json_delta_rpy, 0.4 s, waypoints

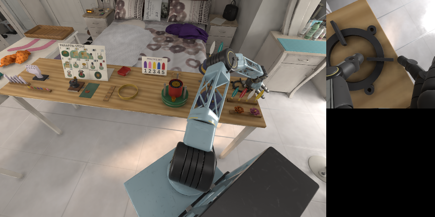R 290 -962 25, 11 -49 -86, -97 -25 2, 81, tips 0 -53 176, 30 124 158, 0 51 178, -30 120 161. Base. Camera 2 160 872, 50 -35 -79, -57 -82 0

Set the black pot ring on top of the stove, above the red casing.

{"arm": {"position": {"x": -0.1, "y": -0.1, "z": 0.1}, "grip": 0.49, "thumb": {"thumb_x": 0.0, "thumb_y": 5.0, "thumb_z": 0.0}, "index": {"index_x": 0.0, "index_y": 1.0, "index_z": -1.0}, "middle": {"middle_x": 0.0, "middle_y": -5.0, "middle_z": 0.0}, "ring": {"ring_x": 0.0, "ring_y": 5.0, "ring_z": -4.0}}}
